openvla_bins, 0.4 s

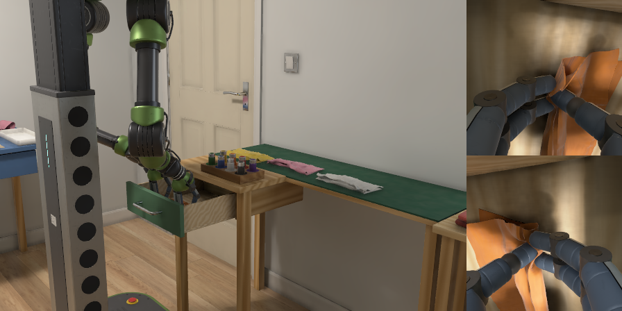R -171 205 1898, 12 94 33, -78 29 -56, 0, tips 0 -16 142, 12 -5 143, -12 -3 143. L -282 172 2028, 12 94 33, 74 -31 60, 0, tips 0 15 143, 12 2 144, -12 4 144. Base. Camera 1337, 0 -97 -24

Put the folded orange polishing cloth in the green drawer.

126 129 127 128 128 129 0 128 128 128 128 128 128 128 128 128 126 130 126 126 128 129 0 128 128 128 128 128 128 128 128 128 128 128 128
